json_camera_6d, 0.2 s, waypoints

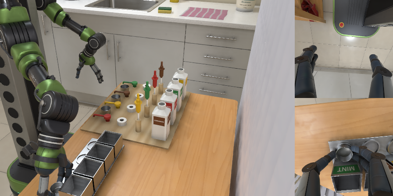R -246 248 763, 0 85 53, 31 -50 81, 35, tips 0 -27 145, 12 25 146, -12 25 146. L -329 -113 1567, -1 86 51, -95 -17 27, 126, tips 0 75 145, 12 -74 147, -12 -74 147. Base. Camera 1394, 1 -86 -50
{"right": {"position": [-0.246, 0.248, 0.763], "rotation": [-0.950, -0.169, 0.263, 0.313, -0.499, 0.808], "gripper": 0.035, "thumb": [0.000, -0.027, 0.145], "index": [0.012, 0.025, 0.146], "middle": [-0.012, 0.025, 0.146]}, "left": {"position": [-0.329, -0.113, 1.567], "rotation": [-0.315, 0.477, -0.820, -0.949, -0.170, 0.266], "gripper": 0.126, "thumb": [0.000, 0.075, 0.145], "index": [0.012, -0.074, 0.147], "middle": [-0.012, -0.074, 0.147]}, "base": [0.000, 0.000, 0.000]}

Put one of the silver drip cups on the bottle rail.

{"right": {"position": [-0.246, 0.235, 0.756], "rotation": [-0.950, -0.169, 0.263, 0.313, -0.498, 0.809], "gripper": 0.041, "thumb": [0.000, -0.030, 0.145], "index": [0.012, 0.030, 0.146], "middle": [-0.012, 0.030, 0.146]}, "left": {"position": [-0.329, -0.113, 1.567], "rotation": [-0.315, 0.477, -0.820, -0.949, -0.170, 0.266], "gripper": 0.126, "thumb": [0.000, 0.075, 0.145], "index": [0.012, -0.074, 0.147], "middle": [-0.012, -0.074, 0.147]}, "base": [0.000, 0.000, 0.000]}
